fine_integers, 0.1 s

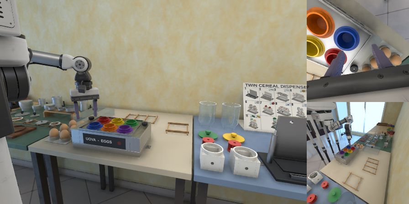R 553 9 144, 0 0 -100, -72 70 0, 63. Base. Camera -29 -446 370, 94 23 -23, 24 -97 1
55310,902,14384,-12197,28940,-2,6291,0,0,0

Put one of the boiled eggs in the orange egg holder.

55053,5919,13284,-12205,28931,66,6291,11,1,-1
